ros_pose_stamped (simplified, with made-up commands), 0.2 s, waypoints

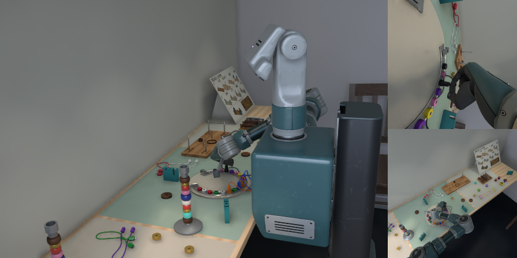R 368 -587 42, -25 -70 -67, 93 -36 3, 0, tips 18 40 105, 20 49 106, 7 45 63, -11 43 56, -22 42 51. Base. Camera -61 842 699, 35 -88 -32, -93 -35 -6
pose: {position: {x: 0.3684, y: -0.5875, z: 0.0421}, orientation: {x: 0.757, y: 0.512, z: -0.325, w: 0.241}}
gripper: {position: 0.0000}
thumb: {thumb_x: 0.0179, thumb_y: 0.0399, thumb_z: 0.1053}
index: {index_x: 0.0196, index_y: 0.0492, index_z: 0.1064}
middle: {middle_x: 0.0068, middle_y: 0.0447, middle_z: 0.0629}
ring: {ring_x: -0.0105, ring_y: 0.0433, ring_z: 0.0555}
little: {little_x: -0.0221, little_y: 0.0418, little_z: 0.0506}
base: {forward: 0.0000, left: 0.0000, turn_left: 0.000}

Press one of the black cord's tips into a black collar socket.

pose: {position: {x: 0.3695, y: -0.5875, z: 0.0461}, orientation: {x: 0.755, y: 0.516, z: -0.332, w: 0.232}}
gripper: {position: 0.0006}
thumb: {thumb_x: 0.0218, thumb_y: 0.0643, thumb_z: 0.0868}
index: {index_x: 0.0256, index_y: 0.0268, index_z: 0.0868}
middle: {middle_x: 0.0068, middle_y: 0.0448, middle_z: 0.0629}
ring: {ring_x: -0.0108, ring_y: 0.0437, ring_z: 0.0553}
little: {little_x: -0.0215, little_y: 0.0413, little_z: 0.0513}
base: {forward: 0.0000, left: 0.0001, turn_left: -0.002}
